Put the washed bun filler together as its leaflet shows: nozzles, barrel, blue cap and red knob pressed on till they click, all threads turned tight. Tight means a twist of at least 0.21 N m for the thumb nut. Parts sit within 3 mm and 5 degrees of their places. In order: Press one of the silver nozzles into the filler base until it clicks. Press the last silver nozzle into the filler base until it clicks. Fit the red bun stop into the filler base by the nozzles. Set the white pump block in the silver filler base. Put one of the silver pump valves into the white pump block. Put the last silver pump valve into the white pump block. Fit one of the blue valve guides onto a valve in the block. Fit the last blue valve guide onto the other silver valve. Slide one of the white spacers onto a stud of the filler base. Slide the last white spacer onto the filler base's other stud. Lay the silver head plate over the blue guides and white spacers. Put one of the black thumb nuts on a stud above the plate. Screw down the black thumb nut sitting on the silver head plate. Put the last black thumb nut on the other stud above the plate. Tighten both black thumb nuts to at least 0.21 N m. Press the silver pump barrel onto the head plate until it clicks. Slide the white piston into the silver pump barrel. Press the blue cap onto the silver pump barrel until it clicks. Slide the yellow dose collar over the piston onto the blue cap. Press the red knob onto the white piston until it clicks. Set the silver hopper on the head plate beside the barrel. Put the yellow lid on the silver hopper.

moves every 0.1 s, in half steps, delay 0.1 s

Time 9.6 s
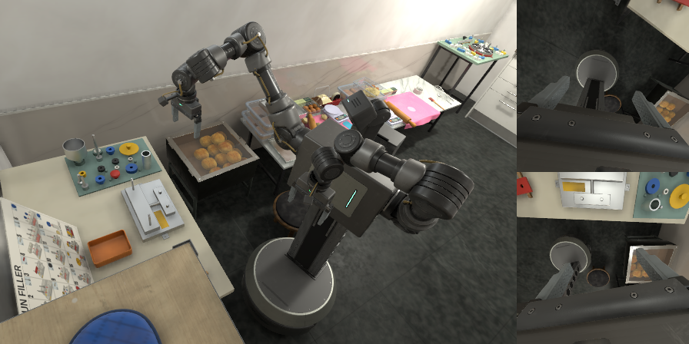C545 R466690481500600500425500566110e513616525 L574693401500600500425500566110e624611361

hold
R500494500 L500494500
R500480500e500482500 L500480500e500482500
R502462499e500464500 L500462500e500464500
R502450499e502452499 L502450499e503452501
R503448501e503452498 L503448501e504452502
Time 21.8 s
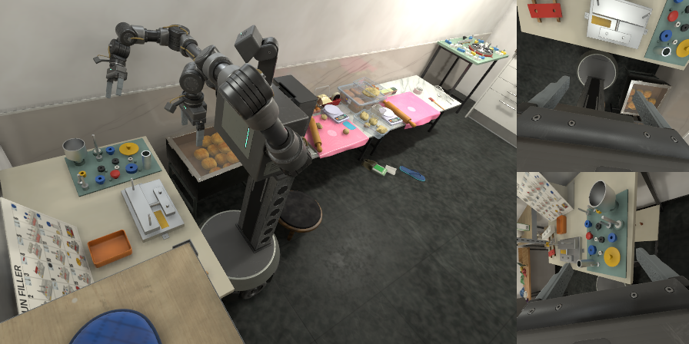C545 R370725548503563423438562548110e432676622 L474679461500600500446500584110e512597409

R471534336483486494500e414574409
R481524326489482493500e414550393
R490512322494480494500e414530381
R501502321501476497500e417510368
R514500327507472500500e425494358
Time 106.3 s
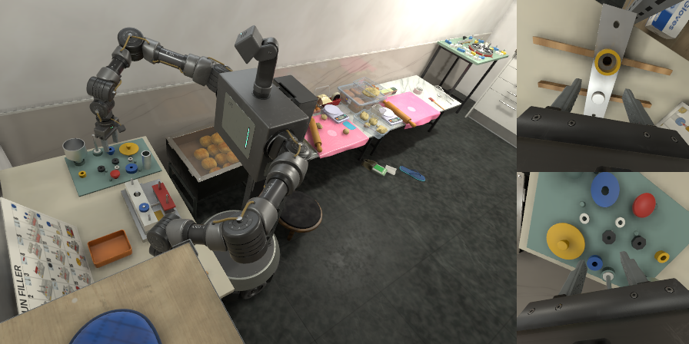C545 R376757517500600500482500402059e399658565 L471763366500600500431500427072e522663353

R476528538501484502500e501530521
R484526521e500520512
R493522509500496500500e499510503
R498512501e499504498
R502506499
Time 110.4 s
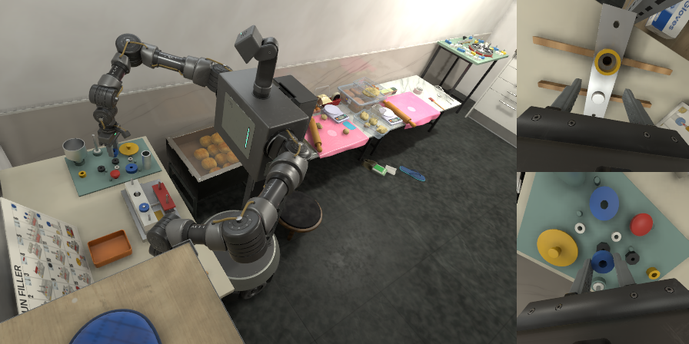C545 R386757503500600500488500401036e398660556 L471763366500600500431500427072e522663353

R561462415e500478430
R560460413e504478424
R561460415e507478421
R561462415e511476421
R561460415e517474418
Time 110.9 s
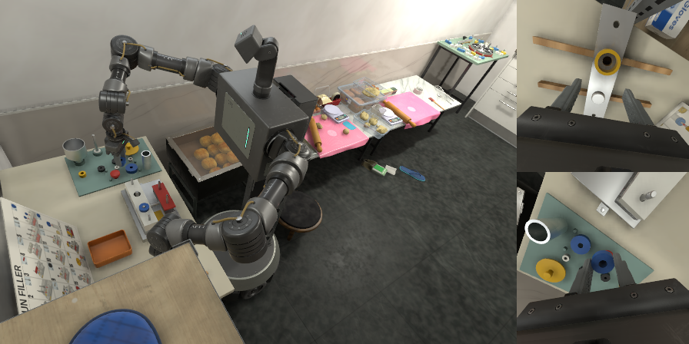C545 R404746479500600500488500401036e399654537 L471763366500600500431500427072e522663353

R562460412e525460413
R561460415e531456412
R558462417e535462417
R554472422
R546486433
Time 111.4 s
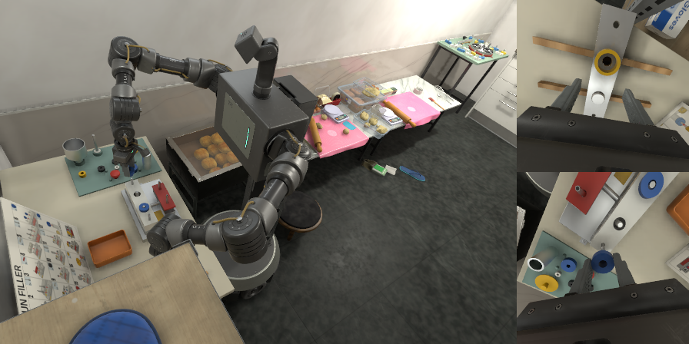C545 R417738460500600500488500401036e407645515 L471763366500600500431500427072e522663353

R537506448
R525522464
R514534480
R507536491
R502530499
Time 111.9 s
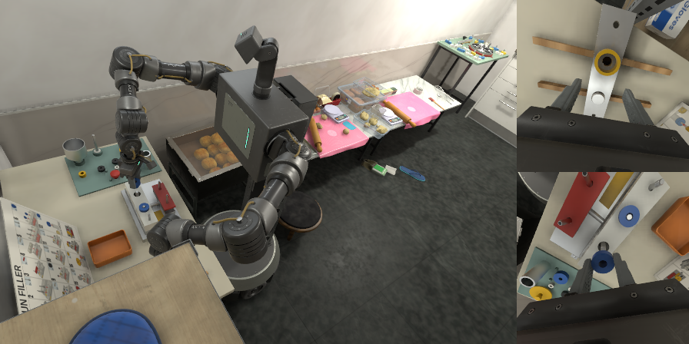C545 R423744451500600500488500401036e410650506 L471763366500600500431500427072e522663353

R500520500
hold
hold
hold
R502502499
R502506499
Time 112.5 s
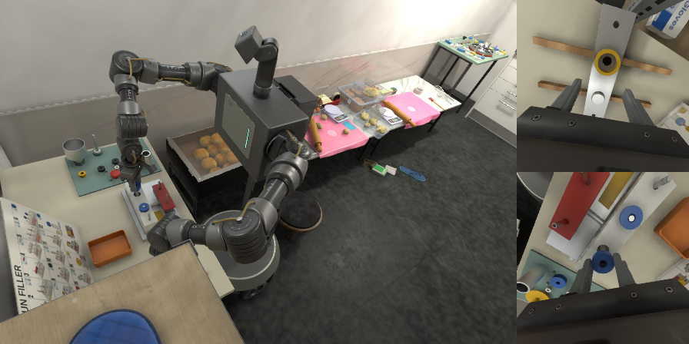C545 R423746451500600500488500401036e410652505 L471763366500600500431500427072e522663353

R501512502
R501516502
R500520500
R500524500
R500526500
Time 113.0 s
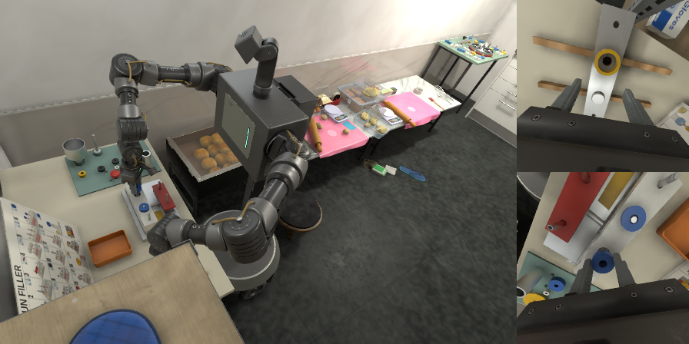C545 R424751451500600500488500401036e409655504 L471763366500600500431500427072e522663353

R500528500
R500524500
R501522502
R500514500
R500508500e502498496
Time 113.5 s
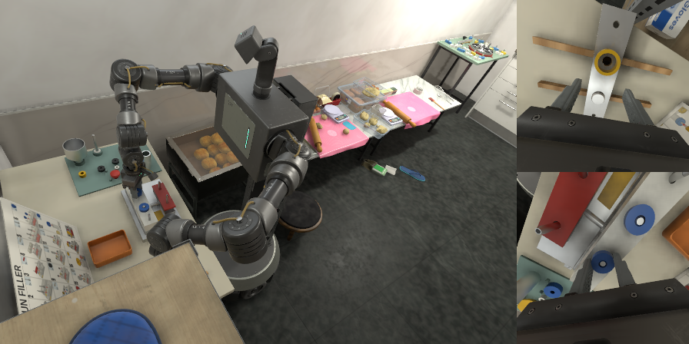C545 R423756451500600500488500401036e409660504 L471763366500600500431500427072e522663353

hold
hold
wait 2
R500502500500500500522
hold
hold
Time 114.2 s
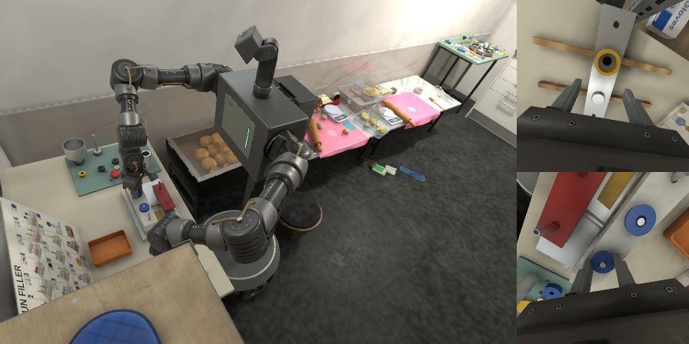C545 R424756451500600500488500401046e409659503 L471763366500600500431500427072e522663353

hold
hold
hold
R501496502
R500488500
R499474503
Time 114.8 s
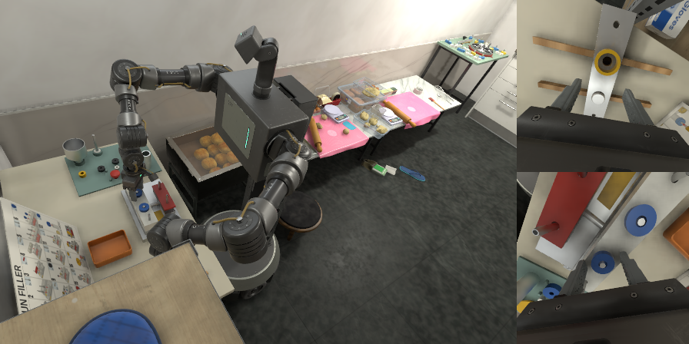C545 R424756451500600500488500401058e409658503 L471763366500600500431500427072e522663353

R498460504500502500500
R495452515500506500500
R488450528500510500500
R482460548500514500497
R472472567500520500500
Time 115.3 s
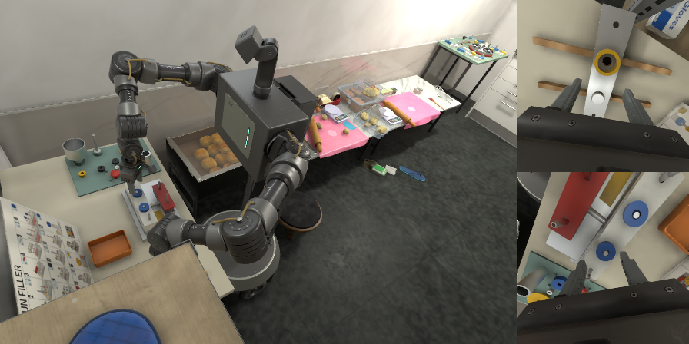C545 R421745456500600500481500402058e407651511 L471763365500600500431500427072e522663353

R467490585502526499500
R462502597502530499496
R459510603500532500494e475500599
R458510606500534500500e479504606
R459510603500534500496e485506604
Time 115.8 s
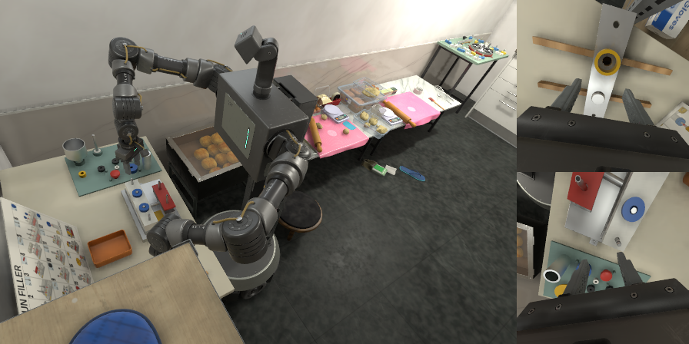C545 R411745480500600500456499410049e400651535 L471763366500600500431500427072e522663353

R459512603502532499500
R458512602502532499500
R460514601500532500500
R465522590500528500496
R471534573500522500500
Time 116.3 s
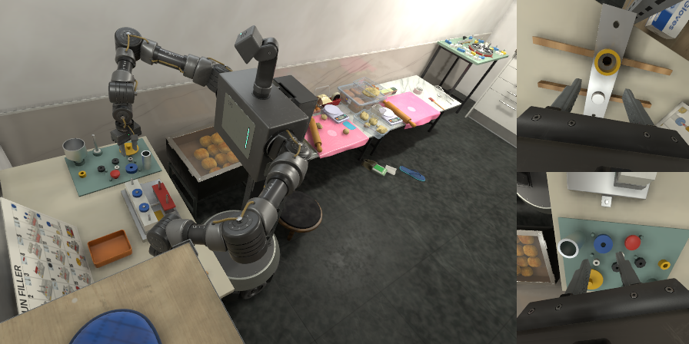C545 R401748506500600499433500426041e399655562 L471763366500600500431500427072e522663353

R479546552502516499500
R486556531501510502500
R494558517501506502500e497530506
R497554506
R498540501
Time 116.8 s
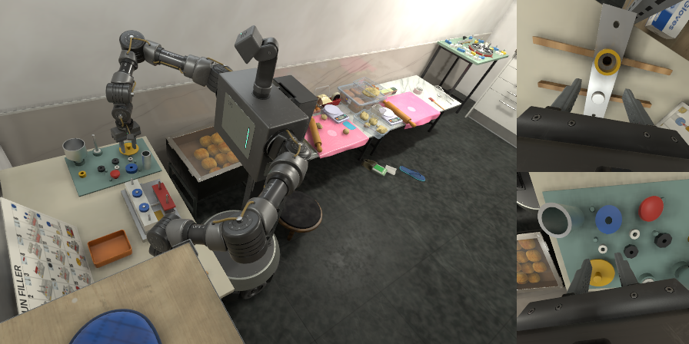C545 R398761514500600500427500432041e399663567 L471763366500600500431500427072e522663353

R500528500
R502514499
hold
hold
hold
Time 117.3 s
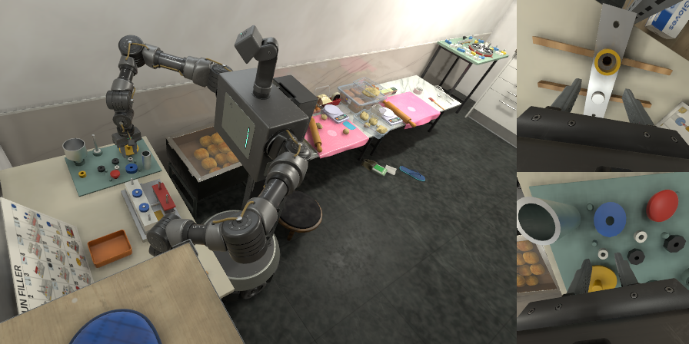C545 R398766514500600500427500432041e399666566 L471763366500600500431500427072e522663353

hold
R500504500
R498510501
R498520501
R500526500
R500530500
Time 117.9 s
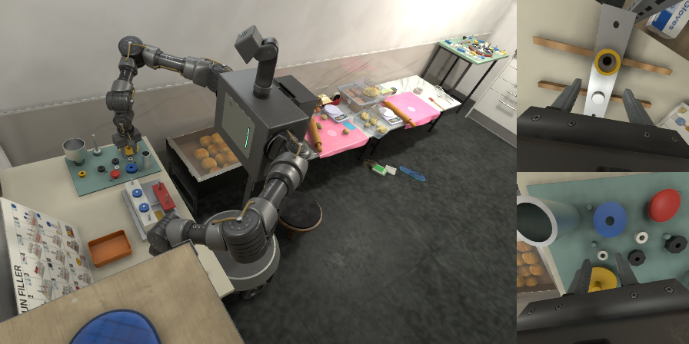C545 R398769514500600500427500432041e398668566 L471763366500600500431500427072e522663353

R499528498
R500522500
R500514500
hold
hold
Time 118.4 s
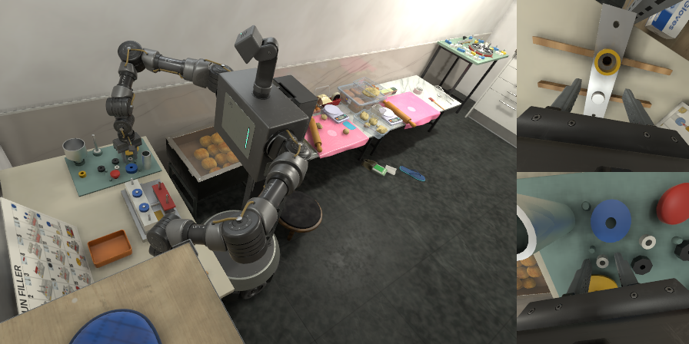C545 R398774514500600500427500432041e398672565 L471763366500600500431500427072e522663353

R500500500
R500500500500500500460
hold
hold
hold
R500500500
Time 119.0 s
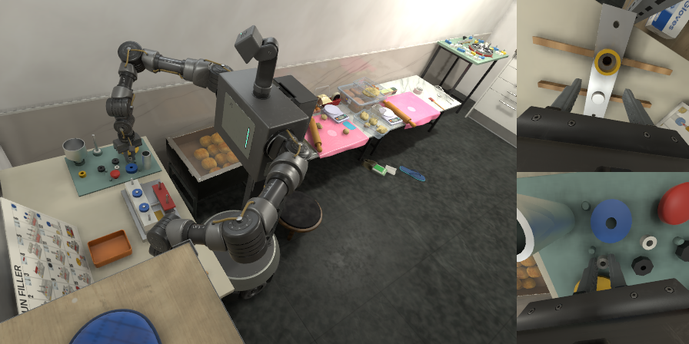C545 R398774514500600500427500432019e398672565 L471763366500600500431500427072e522663353

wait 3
R500492500
R500482500
R500464500
R503448501e503462505
R502428496
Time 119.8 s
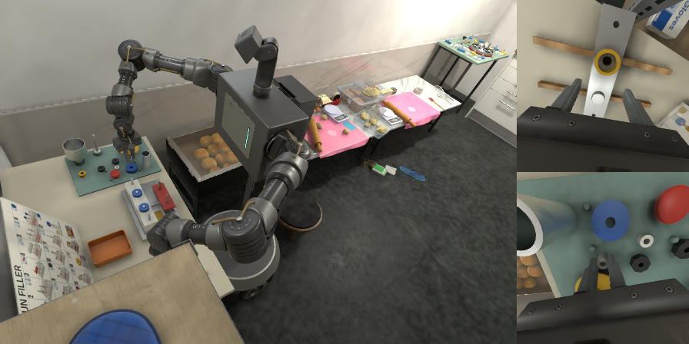C545 R398768514500600500427500432018e399667566 L471763366500600500431500427072e522663353

R505418492
R512420477
R521434460
R528452437
R538468422
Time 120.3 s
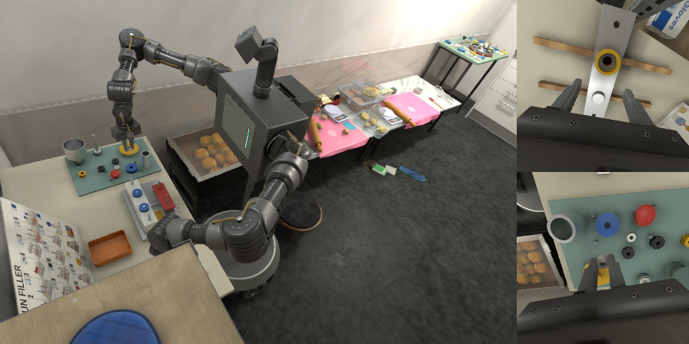C545 R401751508499600500427500432018e399656561 L471763366500600500431500427072e522663353

R545480406e495482405
R549486399e500486393
R550490396e507486389
R550492396
R550490396
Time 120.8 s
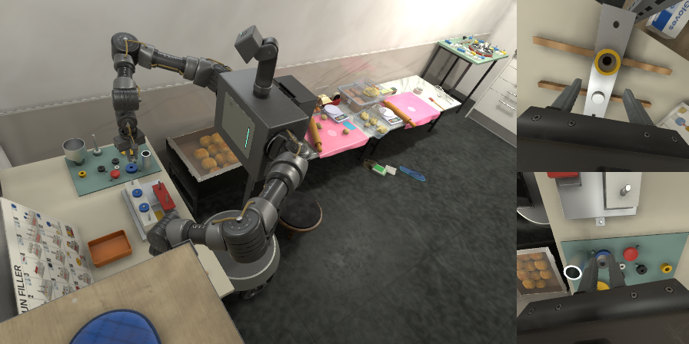C545 R413746481500600500427500432018e400653534 L471763366500600500431500427072e522663353

R550490396
R550490396
R550490396e538494399
R550488396e545492399
R550488396e550494403
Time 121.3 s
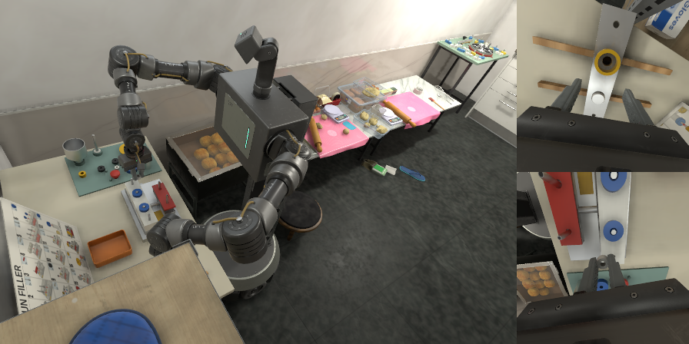C545 R426744454500600501427500432018e409652507 L471763366500600500431500427072e522663353

R549490399e556496406
R549490399e568484406
R545494404e568488415
R541500413e566498424
R533506434
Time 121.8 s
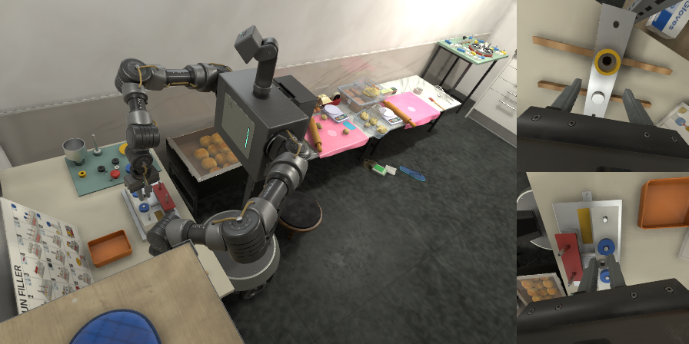C545 R439742429500600501427500432018e425650484 L471763365500600500431500427072e522663353

R523508452
R512510472
R505510488
R502506496
hold
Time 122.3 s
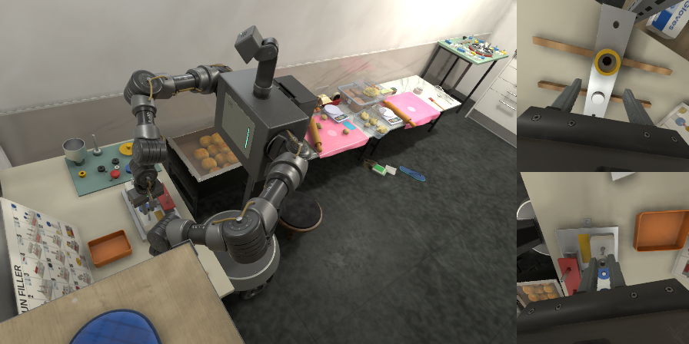C545 R442744422500600500427500432018e431653478 L471763366500600500431500427072e522663353

hold
hold
R499504503
R499508503
R499514503
R500520500
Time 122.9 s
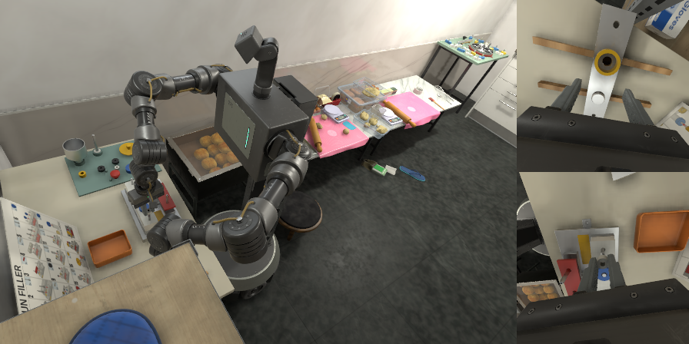C545 R442746422500600500427500432018e431654478 L471763366500600500431500427072e522663353

R500530500
R500536500
R500538500
R500534500
R501526502
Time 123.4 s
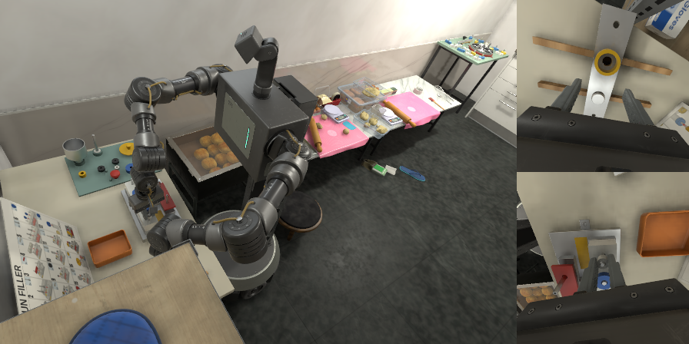C545 R442754422500600500427500432018e431660477 L471763366500600500431500427072e522663353

R501514502
hold
hold
R500500500500500500522
hold
hold
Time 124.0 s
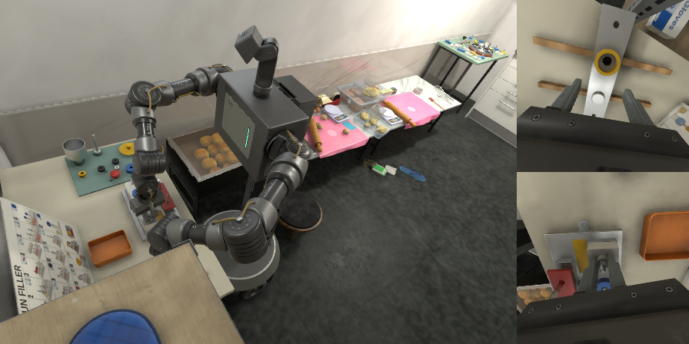C545 R442756422500600500427500432018e431661477 L471763366500600500431500427072e522663353

hold
hold
hold
R500498500
R500492500
R498482501
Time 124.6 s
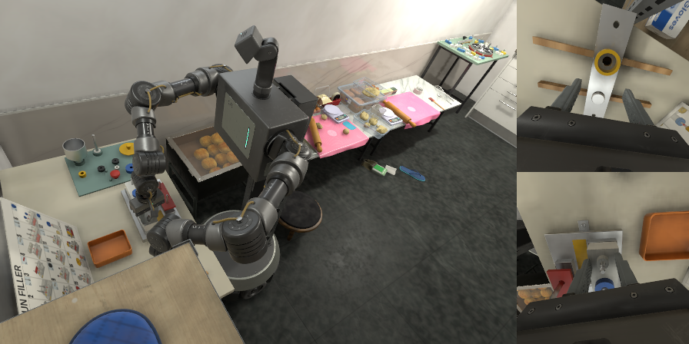C545 R442756422500600500427500432040e431661477 L471763366500600500431500427072e522663353

R498468504
R495454508
R488448519
R476452535e473456537
R462464553
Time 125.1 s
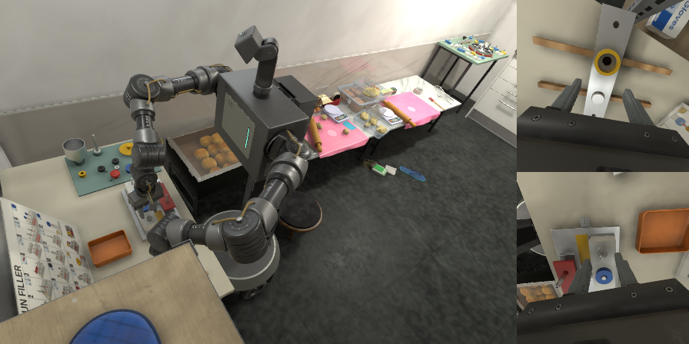C545 R440745426500600500427500432040e427653482 L471763365500600500431500427072e522663353

R450478569
R442494583
R436504591
R432508594e444494589
R434508593e451494590
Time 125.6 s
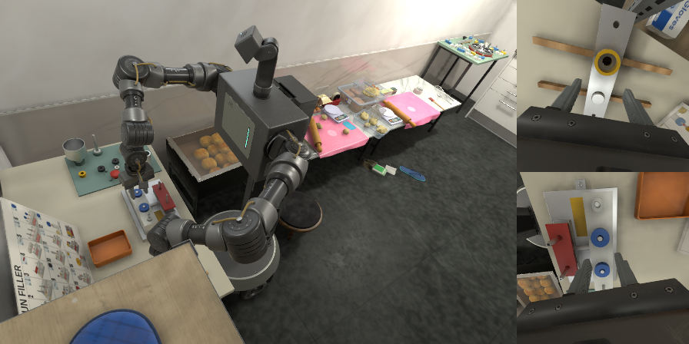C545 R424744446500600500427500432040e413649501 L471763366500600500431500427072e522663353

R434508593e454498592
R435510594e461498591
R435510594
R433508595
R434508593
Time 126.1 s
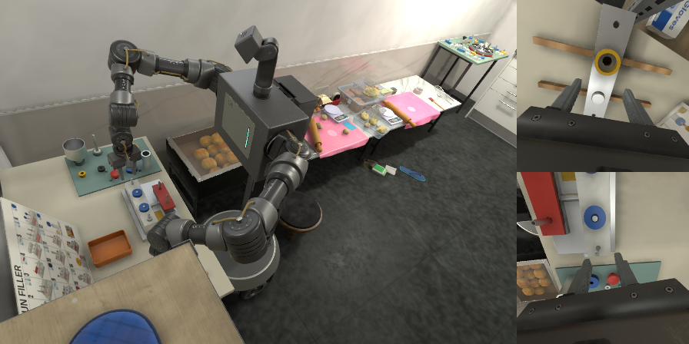C545 R407746470500600500427500432040e403649525 L471763366500600500431500427072e522663353

R434508593
R436510591
R440514587e492504577
R448524573e494510561
R457536558e494520545
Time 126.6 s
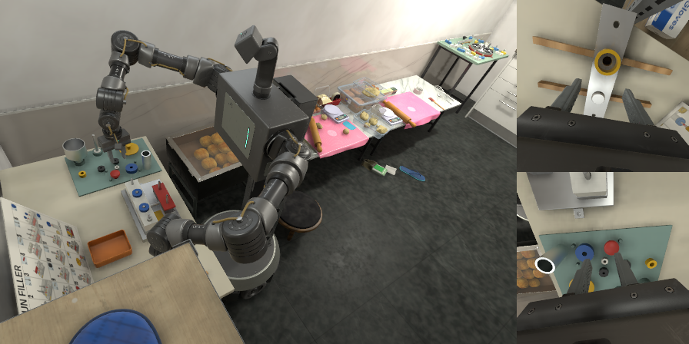C545 R393749491500600500427500432040e399651546 L471763366500600500431500427072e522663353

R472550540e493532527
R482558525e493536509
R493558511
R499550503
R502536499
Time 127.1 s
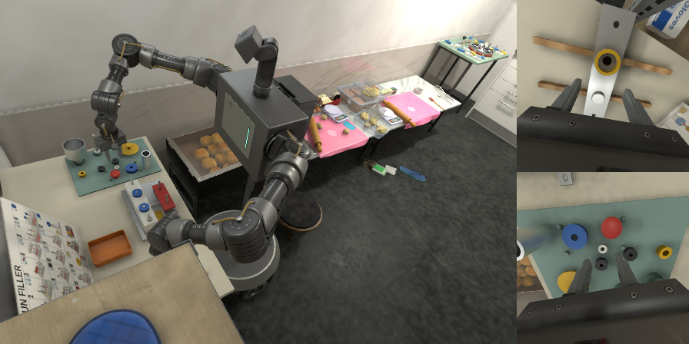C545 R387763498500600500427500432040e398660549 L471763366500600500431500427072e522663353

R500522500
R500510500
hold
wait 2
R500502500
R500508500
